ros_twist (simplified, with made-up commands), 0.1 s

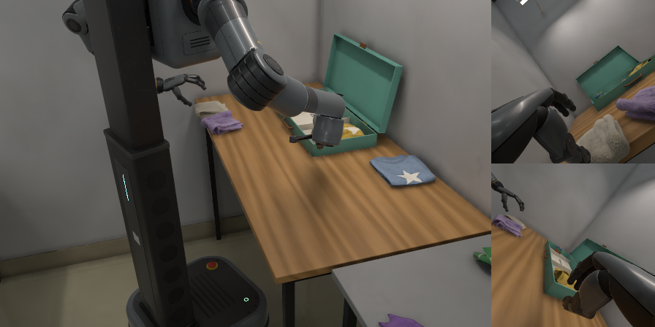R 360 -259 109, 35 36 -87, 60 63 50, 21, tips 17 28 123, 25 66 124, 6 65 125, -14 68 121. L 312 410 83, 66 -27 -71, -66 26 -71, 73, tips 17 -2 124, 28 -91 125, 6 -92 125, -17 -91 121. Base. Camera -523 -1154 725, 49 72 -48, 81 -58 -5

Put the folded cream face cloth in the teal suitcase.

right_twist: {linear: {x: 0.000, y: 0.000, z: 0.000}, angular: {x: 0.00, y: 0.00, z: 0.00}}
right_gripper: {position: 0.022}
right_thumb: {thumb_x: 0.000, thumb_y: 0.000, thumb_z: 0.000}
right_index: {index_x: 0.000, index_y: 0.000, index_z: 0.000}
right_middle: {middle_x: 0.000, middle_y: 0.000, middle_z: 0.000}
right_ring: {ring_x: 0.000, ring_y: 0.000, ring_z: 0.000}
left_twist: {linear: {x: -0.013, y: 0.002, z: -0.029}, angular: {x: -0.06, y: -0.15, z: 0.00}}
left_gripper: {position: 0.063}
left_thumb: {thumb_x: 0.000, thumb_y: -0.026, thumb_z: 0.000}
left_index: {index_x: 0.000, index_y: 0.024, index_z: 0.000}
left_middle: {middle_x: 0.000, middle_y: 0.024, middle_z: 0.000}
left_ring: {ring_x: 0.001, ring_y: 0.019, ring_z: 0.000}
cmd_vel: {linear: {x: 0.000, y: 0.000}, angular: {z: 0.00}}
